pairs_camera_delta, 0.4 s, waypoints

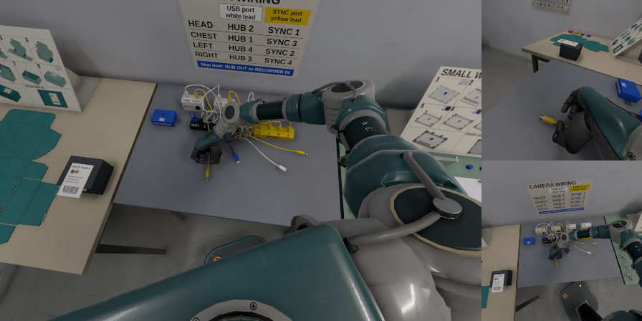R -123 13 767, -3 79 61, -100 -5 1, 8, tips 17 31 107, 18 64 108, 6 43 74, -10 40 66, -21 39 60. Base. Head -18 65. Camera 741, 0 -41 -91

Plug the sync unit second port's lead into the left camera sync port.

position x=-2 y=+30 z=+23 rotation rx=+0.6 ry=+0.7 rz=+0.3 grip=+1 thumb thumb_x=+0 thumb_y=+0 thumb_z=+0 index index_x=+0 index_y=+0 index_z=+0 middle middle_x=+0 middle_y=+0 middle_z=+0 ring ring_x=+0 ring_y=+0 ring_z=+0 little little_x=+0 little_y=-1 little_z=+0 | base forward=+0 left=+0 turn_left=+0.0
